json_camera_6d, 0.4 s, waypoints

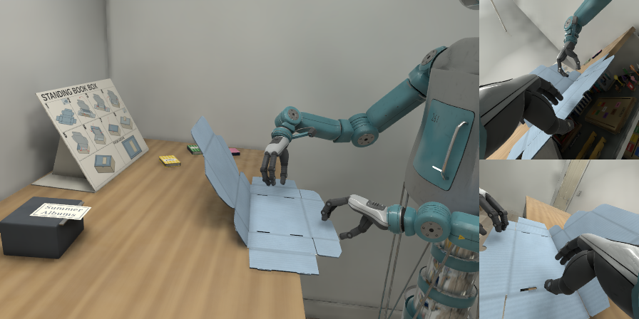R 111 62 1043, 3 100 -5, -60 -2 -80, 47, tips 15 16 124, 21 78 125, 4 77 126. L 243 166 893, -58 60 55, 61 77 -19, 46, tips 15 -16 124, 21 -77 125, 4 -77 125. Base. Camera 439, 8 -94 -32
{"right": {"position": [0.111, 0.062, 1.043], "rotation": [0.796, -0.053, -0.603, -0.605, -0.018, -0.796], "gripper": 0.047, "thumb": [0.015, 0.016, 0.124], "index": [0.021, 0.078, 0.125], "middle": [0.004, 0.077, 0.126]}, "left": {"position": [0.243, 0.166, 0.893], "rotation": [0.540, -0.228, 0.810, 0.611, 0.769, -0.191], "gripper": 0.046, "thumb": [0.015, -0.016, 0.124], "index": [0.021, -0.077, 0.125], "middle": [0.004, -0.077, 0.125]}, "base": [0.000, 0.000, 0.000]}

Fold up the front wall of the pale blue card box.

{"right": {"position": [0.099, 0.078, 1.021], "rotation": [0.905, 0.126, -0.407, -0.420, 0.098, -0.902], "gripper": 0.047, "thumb": [0.015, 0.016, 0.124], "index": [0.021, 0.078, 0.125], "middle": [0.004, 0.077, 0.126]}, "left": {"position": [0.218, 0.173, 0.897], "rotation": [0.542, -0.228, 0.809, 0.611, 0.767, -0.193], "gripper": 0.047, "thumb": [0.015, -0.017, 0.125], "index": [0.021, -0.078, 0.125], "middle": [0.004, -0.077, 0.125]}, "base": [0.000, 0.000, 0.000]}
